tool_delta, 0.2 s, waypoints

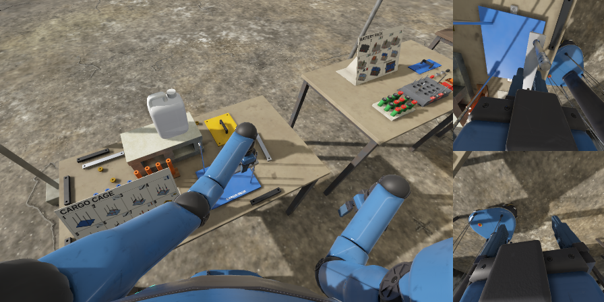R 496 780 267, 0 100 0, 100 0 0, 94. L 67 760 460, 0 100 -1, 43 0 -90, 23. Base. Head 0 54. Camera 980, 0 81 58, 100 0 0

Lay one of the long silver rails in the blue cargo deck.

R500500500 L500501527500500500477 B500500500
